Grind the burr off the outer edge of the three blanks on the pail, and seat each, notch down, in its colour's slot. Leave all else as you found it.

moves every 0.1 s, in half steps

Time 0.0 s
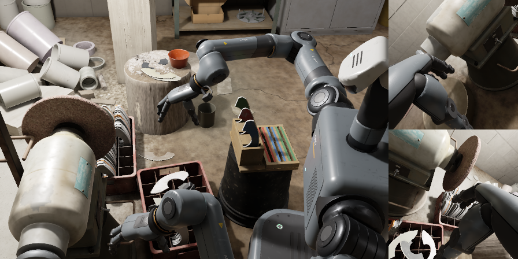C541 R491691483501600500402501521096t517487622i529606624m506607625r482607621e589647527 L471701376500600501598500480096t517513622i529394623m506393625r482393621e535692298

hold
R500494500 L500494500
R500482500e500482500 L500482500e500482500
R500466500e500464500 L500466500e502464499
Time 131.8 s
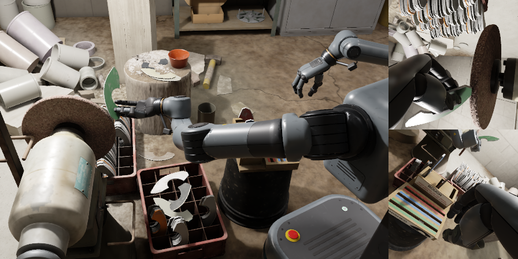C541 R606695530499600500400499490021t517528624i525565625m506566625r487540566e713653504 L437697504406475476535435433000t517462623i524448625m506445624r487452621e506658421

hold
hold
hold
hold
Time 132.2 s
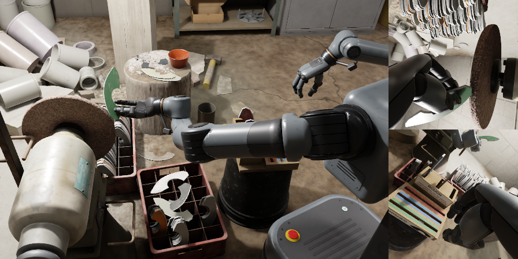C541 R606695530499600500400499490021t517528624i525565625m506566625r487540566e713653504 L437697504406475476535435433000t517462623i524448625m506445624r487452621e506658420

hold
hold
hold
hold
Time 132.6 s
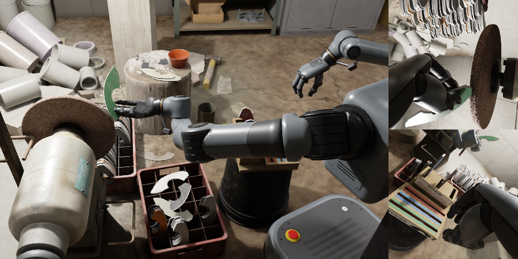C541 R606695530499600500400499490021t517528624i525565625m506566625r487540566e713653504 L437697504406475476535435433000t517462623i524448625m506445624r487452621e506658420

hold
hold
L498498501500500503500
L497498502
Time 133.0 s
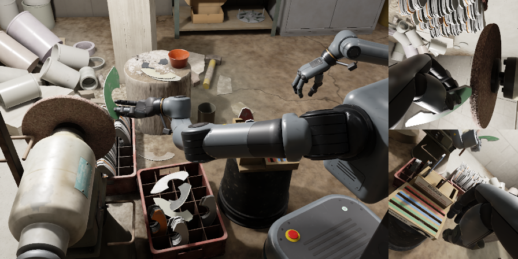C541 R606695530499600500400499490021t517528624i525565625m506566625r487540566e713653504 L437696504406474476535435433000t517462623i524448625m506445624r487452621e507658421

L497498502
L497498502
L497498502498500501500
hold
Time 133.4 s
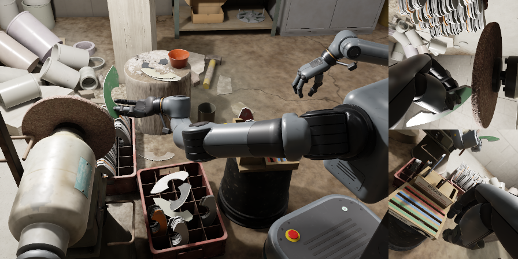C541 R606695530499600500400499490021t517528624i525565625m506566625r487540566e713653504 L436696505407473477536435433000t517462623i524448625m506445624r487452621e507658422

hold
Lt508470485m500514492
hold
hold
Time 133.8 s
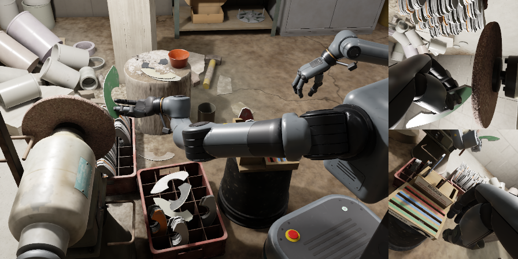C541 R606695530499600500400499490021t517528624i525565625m506566625r487540566e713653504 L436696505407473477536435433000t517462623i524448625m506445624r487452621e507658422

hold
hold
hold
hold
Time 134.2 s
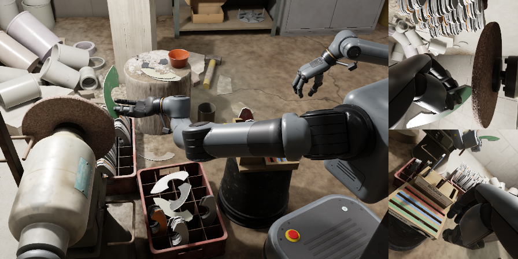C541 R606695530499600500400499490021t517528624i525565625m506566625r487540566e713653504 L436696505407473477536435433000t517462623i524448625m506445624r487452621e507658422

hold
hold
hold
L499500498
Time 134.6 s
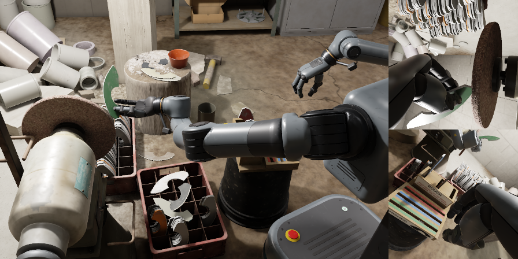C541 R606695530499600500400499490021t517528624i525565625m506566625r487540566e713653504 L436696505407473477536435433000t517462623i524448625m506445624r487452621e507658422

L499500496502500499500
L499500496
L499500496
L500502497
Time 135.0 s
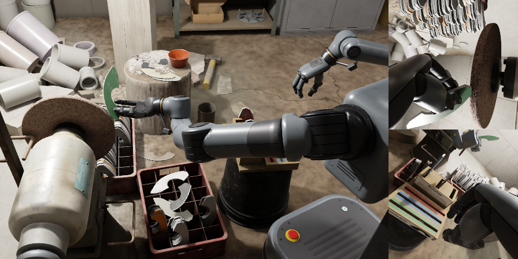C541 R606695530499600500400499490021t517528624i525565625m506566625r487540566e713653504 L437697504406474476535435433000t517462623i524448625m506445624r487452621e507658421

L500502497502500499500
L502500499t506470485
hold
hold
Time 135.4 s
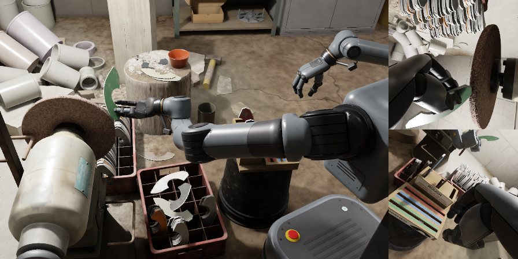C541 R606695530499600500400499490021t517528624i525565625m506566625r487540566e713653504 L437697504406474476535435433000t517462623i524448625m506445624r487452621e507658421

hold
hold
hold
hold
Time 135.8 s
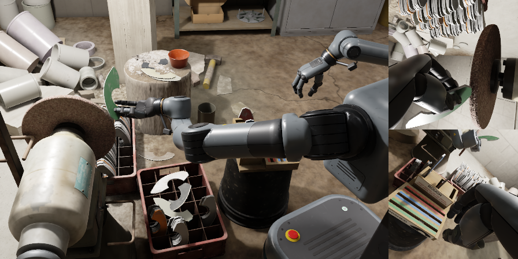C541 R606695530499600500400499490021t517528624i525565625m506566625r487540566e713653504 L437697504406474476535435433000t517462623i524448625m506445624r487452621e507658421

hold
hold
hold
L506496501
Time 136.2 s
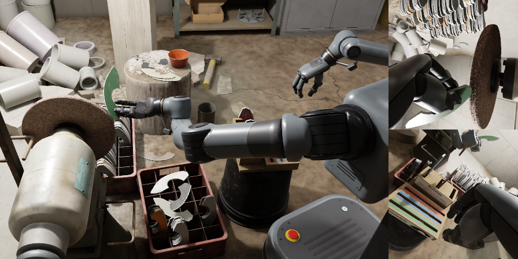C541 R606695530499600500400499490021t517528624i525565625m506566625r487540566e713653504 L437697504406474476535435433000t517462623i524448625m506445624r487452621e507658421

L512494503503498498500
L515492503510502497500
L516492500519506498500
L515490496527508499500
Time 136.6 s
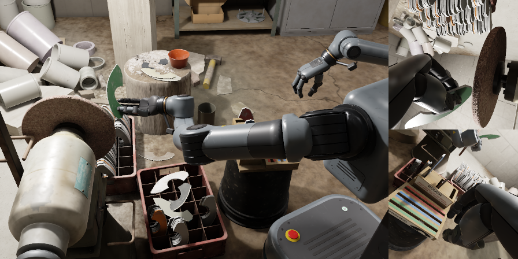C541 R606695530499600500400499490021t517528624i525565625m506566625r487540566e713653504 L440695504405478476532441426000t517462623i524448625m506445624r487452621e506658418

L516490495532508498500
L518488496533510500500
L518488496533510500500
L518488496533510500500
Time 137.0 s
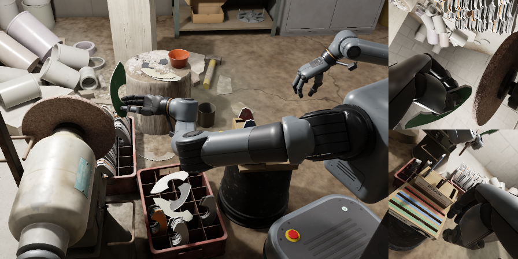C541 R606695530499600500400499490021t517528624i525565625m506566625r487540566e713653504 L443693503404485478527459413000t517462623i524448625m506445624r487452621e504657412

L518490496532510498500
L515490496527508499500
L512492496520506499500
L506496498511502501500
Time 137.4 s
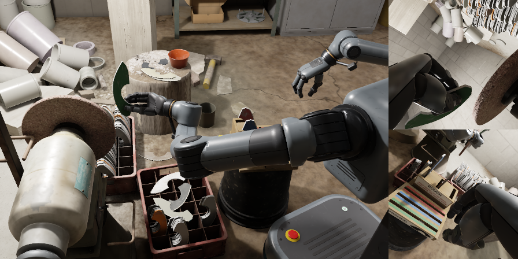C541 R606695530499600500400499490021t517528624i525565625m506566625r487540566e713653504 L447692502402490481520477405000t517462623i524448625m506445624r487452621e503657406

hold
L500500500500500500500
hold
hold
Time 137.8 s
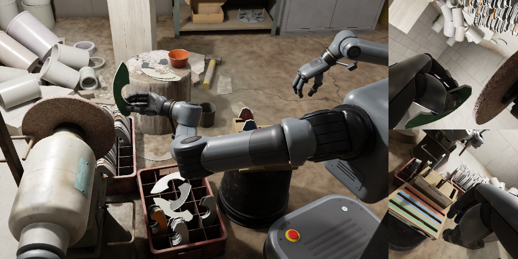C541 R606695530499600500400499490021t517528624i525565625m506566625r487540566e713653504 L447692502402490481520478405000t517462623i524448625m506445624r487452621e503657406

hold
hold
hold
hold
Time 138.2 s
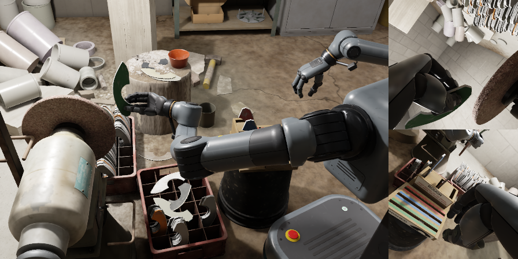C541 R606695530499600500400499490021t517528624i525565625m506566625r487540566e713653504 L447692502402490481521478405000t517462623i524448625m506445624r487452621e503657406

hold
hold
R493492495504492505500t500497500i500503500m500502500 L510492503504496492500e497490502
R484484490509484511500t500495500i500505500m500505500e498498501 L518484504506492482500
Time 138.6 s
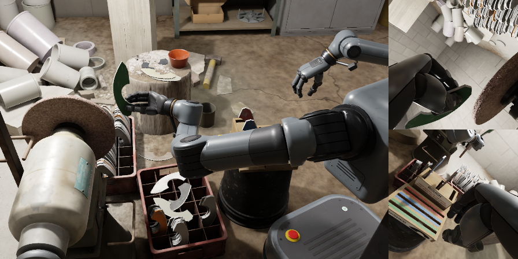C541 R606694529498600501401498488022t517528624i525566625m506566625r487540566e713653504 L447691502402493480521478405000t517462623i524448625m506445624r487452621e503656406

R479478486511476517500e498498501 L527476505510488474500
R475474484513472520500 L529474505512484470500
R472474484513472520500i500501500 L532472505511484469500
R472474484513472520500 L532472505511484469500
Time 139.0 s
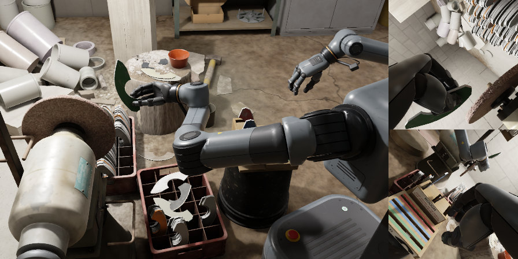C541 R599688526482598509407486467030t517523624i526570625m506571625r487540566e713653504 L455686503406518470527481406000t517462623i524448625m506446624r487452621e502655408

R475474484515470522500 L532472505512484467500
R475474484513470523500 L531474504512486467500
R473474485512470521500 L530474502511488469500
R473474485513472520500 L526474500511488469500
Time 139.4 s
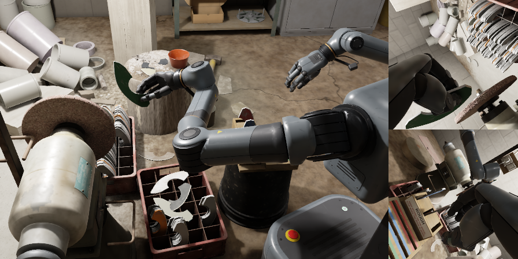C541 R593682523464592513420477445031t517523624i526570625m506571625r487540566e710657504 L461682504417542464531481407000t517462623i524448625m506445624r487452621e502654409

R472474484513472520500 L524476499512490467500
R473474485513470520500 L523476497514490466500
R473474485513470520500 L522476495514490466500
R473476485513472523500 L522476495511492466500
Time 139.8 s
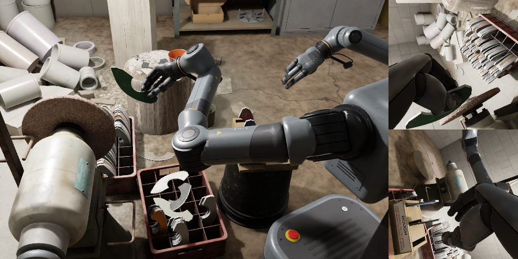C541 R586677520448584513437472427031t517523624i526570625m506571625r487540566e706661506 L467678503433565463533482407000t517462623i524448625m506445624r487452621e502652409

R473476485513472523500 L522476495511492466500e496488498
R474476487513470520500 L520476497512490467500
R473474485513470520500 L520478497512490467500
R472474487513472520500 L520478497512492467500
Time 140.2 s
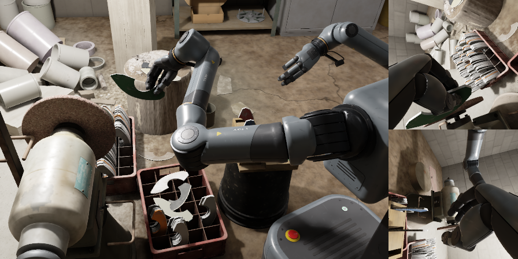C541 R581672518434575509457472414031t517523624i526570625m506571625r487540566e699665507 L472674502451580466534482408000t517462623i524448625m506445624r487452621e501651409

R472476487515472522500 L522478495512492467500
R470478485513472523500 L522478495511490466500t505470486
R466484486511474524500 L519480495511490466500
R463488486513476526500 L519478495514492466500
